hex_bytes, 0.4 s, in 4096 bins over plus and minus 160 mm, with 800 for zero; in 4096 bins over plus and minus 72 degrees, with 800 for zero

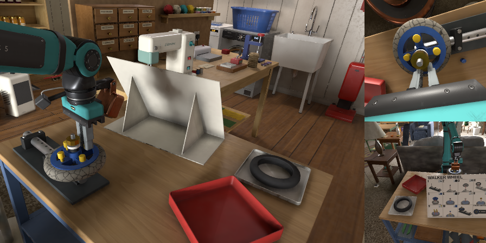R -224 373 576, 0 100 -1, -77 0 64, 13. Camera 488, 3 45 89, 100 -7 0

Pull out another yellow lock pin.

8028007EF800800800FFF
